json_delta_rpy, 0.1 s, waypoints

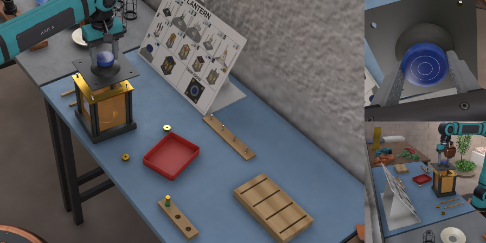R 593 -140 1088, 1 0 -100, -87 49 -1, 57. Base. Camera -427 -956 2105, 63 33 -70, 50 -86 4

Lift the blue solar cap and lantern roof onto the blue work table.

{"arm": {"position": {"x": 56.1, "y": -36.7, "z": 0.0}, "rotation": {"roll": 0.0, "pitch": 0.3, "yaw": -0.4}, "grip": 0.43}, "base": {"forward": 0.0, "left": -0.7, "turn_left": 0.0}}
